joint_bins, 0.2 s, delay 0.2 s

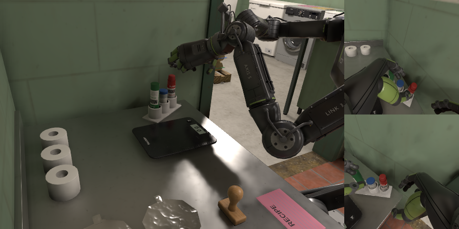R joints 79 25 -74 105 -137 86 -70, 547 -5 149, 16 45 -88, 90 -42 -5, 55, tips 16 12 124, 24 82 125, 6 81 125, -10 40 66, -21 39 59. L joints 45 19 -25 112 20 -87 84, 588 102 196, 40 -62 -67, -84 -54 0, 38, tips 15 -20 124, 24 -74 125, 6 -73 125, -10 -41 66, -22 -39 59. Torso joints 311. Camera 365 937 457, 25 -85 -47, -95 -31 5

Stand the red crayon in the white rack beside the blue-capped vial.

done
